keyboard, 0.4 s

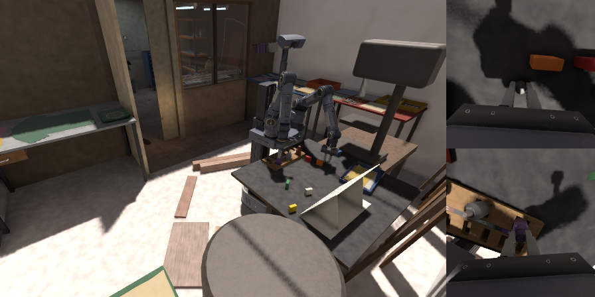R 405 863 1358, 0 100 1, -42 1 -91, 19. L 777 939 1398, 0 100 0, -79 0 61, 20. Base. Camera 1759, 0 51 86, 100 0 0

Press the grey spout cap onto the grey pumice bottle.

R> f4 x19 L> x20
